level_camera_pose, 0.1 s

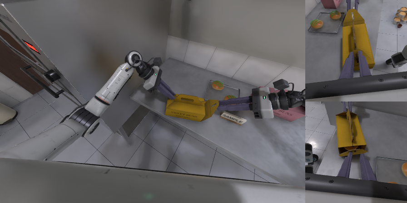R 337 417 289, -64 68 36, 49 0 87, 25. L 102 411 347, 70 69 -16, -22 0 -98, 14. Base. Camera 524, 0 80 60, 100 0 0
R584604322436568536549500587025 L526603337570569484478500402014 B500500500

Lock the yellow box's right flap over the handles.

R578602324432569525534500594025
